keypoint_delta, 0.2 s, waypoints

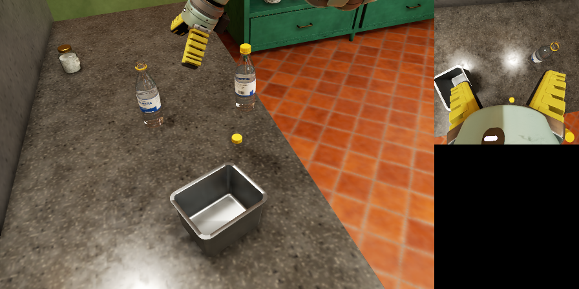R -93 322 648, -56 83 -3, -26 -14 96, 87. Camera 1420, -4 68 73, 100 5 0

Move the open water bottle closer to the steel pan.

R487515546448466501479474508
